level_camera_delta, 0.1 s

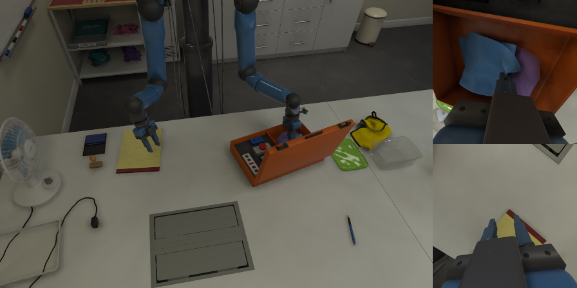R -292 1023 922, 25 95 -18, -58 0 -81, 39. L 385 1137 1073, 10 97 -22, -39 24 89, 4. Base. Camera 1182, 0 74 67, 100 0 0

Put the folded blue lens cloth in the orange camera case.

R500500500 L498499503500500500501
